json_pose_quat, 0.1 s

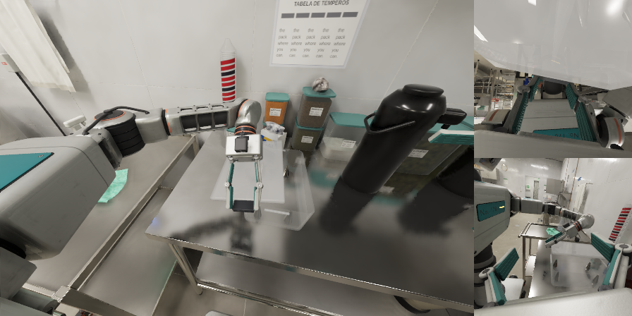R 384 -272 316, 7 100 -7, 94 -4 34, 144. L 400 53 141, -80 -12 -59, 1 -98 18, 59. Camera 150 17 486, 77 16 -62, 20 -98 0
{"right": {"position": [0.384, -0.272, 0.316], "rotation": [0.372, -0.437, -0.585, -0.573], "gripper": 0.144}, "left": {"position": [0.400, 0.053, 0.141], "rotation": [0.084, 0.890, -0.036, -0.447], "gripper": 0.059}}

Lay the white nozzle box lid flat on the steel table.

{"right": {"position": [0.385, -0.272, 0.316]}, "left": {"position": [0.403, 0.105, 0.122], "rotation": [0.173, 0.875, -0.083, -0.444], "gripper": 0.049}}
